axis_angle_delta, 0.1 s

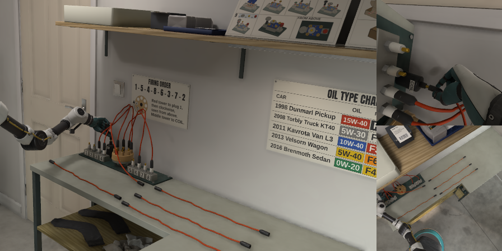R 666 -500 936, 6 -83 -55, 100 8 -3, 3, tips 17 33 125, 16 58 126, 7 45 63, -11 43 55, -22 42 50. Base. Camera -1494 -1263 1595, 96 14 -25, 16 -98 6

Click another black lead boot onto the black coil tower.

position: -0.2 0.0 -0.6; rotation: 0.06 -1.00 0.00 2.7; gripper: 0.0; thumb: 0.0 1.9 -0.6; index: 0.3 -1.9 -0.7; middle: 0.0 0.0 0.0; ring: 0.0 0.0 0.0; little: 0.1 -0.1 0.1
base: 0.0 0.0 0.0
